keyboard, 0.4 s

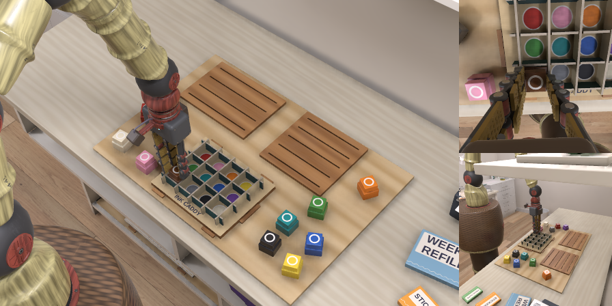R -202 1217 971, 1 100 0, 72 0 -69, 29. Base. Camera 2109, -5 77 63, 100 7 0

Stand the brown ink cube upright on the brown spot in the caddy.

> a1 f2 z15
